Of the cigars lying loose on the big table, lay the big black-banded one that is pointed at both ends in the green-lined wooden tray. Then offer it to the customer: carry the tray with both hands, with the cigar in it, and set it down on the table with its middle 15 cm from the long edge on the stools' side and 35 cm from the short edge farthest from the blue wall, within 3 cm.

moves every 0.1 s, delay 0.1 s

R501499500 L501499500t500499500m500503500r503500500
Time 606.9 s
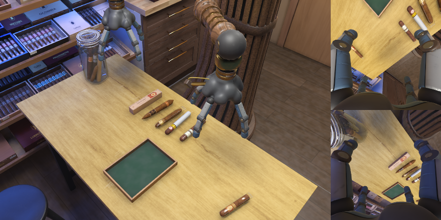C546 R451673511500600500571500429196t500390679i609500679m500609679r391500679e442608615 L543680416500600500429500571196t500610679i610500679m500390679r390500679e537615520

Lt500496501m500508502r508500502
L501500501t500477507m500515504r515500504
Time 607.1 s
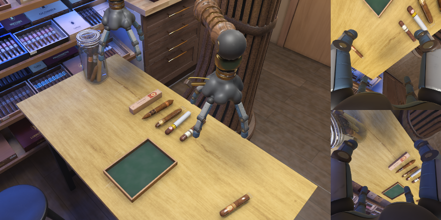C546 R451673511500600500571500429196t500390679i609500679m500609679r391500679e442608615 L543680416500600500429500571196t500609679i610500679m500392679r392500679e537615520

Lt500477507m500515504r515500504
Lt500477505m500515503r515500503
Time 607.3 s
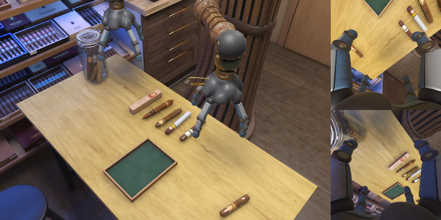C546 R451673511500600500571500429196t500390679i609500679m500609679r391500679e442608615 L543680416500600500429500571186t500603681i610500679m500397680r397500680e537615520

Lt500477503m500515503r515500503
Lt500477502m500515502r515500502
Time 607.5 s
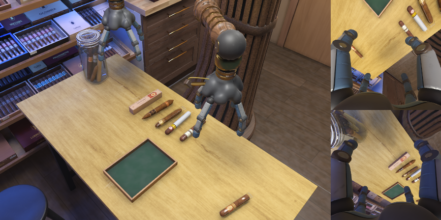C546 R451673511500600500571500429196t500390679i609500679m500609679r391500679e442608615 L543680416500600500429500571155t500583686i610500679m500409683r409500683e537615520

Lt500477501m500515502r515500502
Lt500477499m500515501r515500501
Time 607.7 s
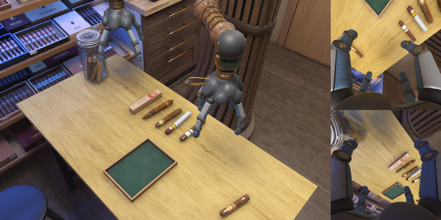C546 R451673511500600500571500429196t500390679i609500679m500609679r391500679e442608615 L543680416500600500429500571130t500568688i610500679m500418685r418500685e537615520

Lt500477497m500515500r515500500
Lt500481497m500515500r515500500
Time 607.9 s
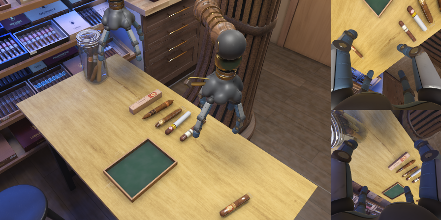C546 R451673511500600500571500429196t500390679i609500679m500609679r391500679e442608615 L543680416500600500429500571107t500554687i610500679m500427685r427500685e537615520

Lt500485496m500515499r515500499
Lt500489495m500515498r515500498
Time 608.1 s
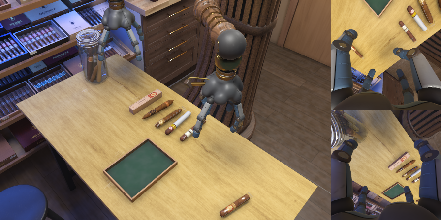C546 R451673511500600500571500429196t500390679i609500679m500609679r391500679e442608615 L543680416500600500429500571086t500541685i610500679m500436685r436500685e537615520

Lt500491495m500515498r515500498
Lm500514497r514500497
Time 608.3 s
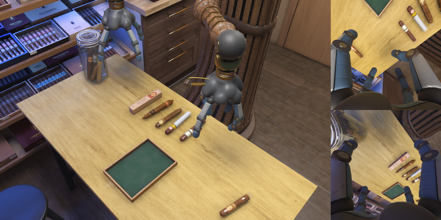C546 R451673511500600500571500429196t500390679i609500679m500609679r391500679e442608615 L543680416500600500429500571069t500534682i610500679m500445684r445500684e537615520

Lm500514497r514500497
L502499501t500499499m500513497r514500496
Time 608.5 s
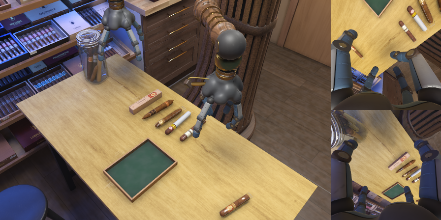C546 R451673511500600500571500429196t500390679i609500679m500609679r391500679e442608615 L543680416500600500429500571058t500531680i610500679m500453682r453500682e537615520

Lm500511498r514500496
Lm500510498r514500495
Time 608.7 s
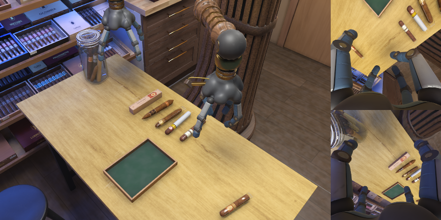C546 R451673511500600500571500429196t500390679i609500679m500609679r391500679e442608615 L543680416500600500429500571050t500530679i610500679m500461681r462500680e537615520

Lm500508498r513500494
Lm500505499r513500494
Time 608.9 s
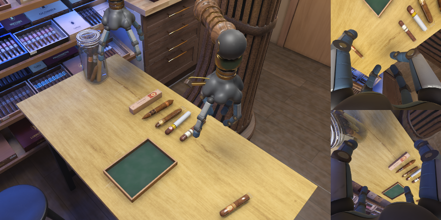C546 R451673511500600500571500429196t500390679i609500679m500609679r391500679e442608615 L543680416500600500429500571044t500530679i610500679m500467680r470500677e537615520

Rt500498498i499500499m500499499 Lr513500493
Rt500515505i485500505m500485505 Lr512500493
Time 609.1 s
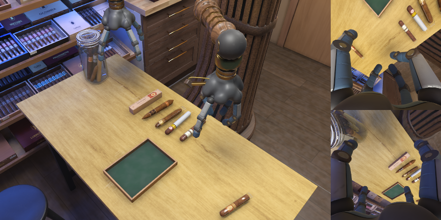C546 R451673511500600500571500429196t500390679i609500679m500609679r391500679e442608615 L543680416500600500429500571041t500530679i610500679m500470679r477500674e537615520

Rt500523507i485500504m500485504 Lr512500493
Rt500523507i485500504m500485504 Lr511500492
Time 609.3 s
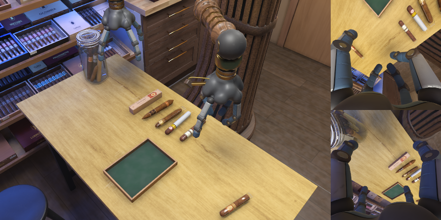C546 R451673511500600500571500429186t500397681i603500681m500603681r391500679e442608615 L543680416500600500429500571040t500530679i610500679m500470679r485500669e537615520

Rt500523505i485500503m500485503 Lr511500492
Rt500523503i485500503m500485503 Lr511500492
